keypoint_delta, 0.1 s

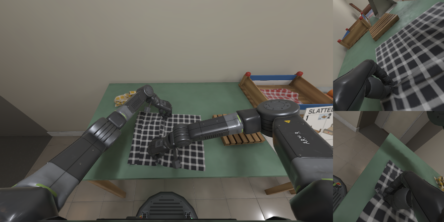R -46 606 237, 0 100 0, -100 0 7, 0, tips 14 47 122, 22 49 125, 5 47 124, -12 47 122, -28 49 109. L -5 607 491, 2 100 1, -100 2 0, 0, tips 13 -39 125, 21 -48 125, 6 -48 126, -13 -47 122, -28 -49 110. Base. Head 0 48. Camera 622, 0 74 67, 100 0 0

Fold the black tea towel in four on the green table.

R502491500503500500494500500t505528483i497480490m500492495r500500500l500500500 L499504500500500498500500498t507462479i498520490m498512494r500499500l500499500 B500500500 E501499
